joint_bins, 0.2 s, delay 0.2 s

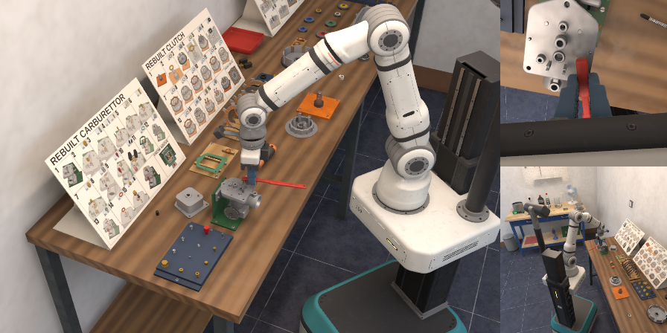R joints 22 13 116 0 51 13, 465 -160 985, -1 1 -100, -57 -82 0, 11. Torso joints 464. Base. Camera 1066 941 2119, -36 -66 -66, -88 47 0

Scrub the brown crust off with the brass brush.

130 135 118 128 131 127 0 128 128 128 128
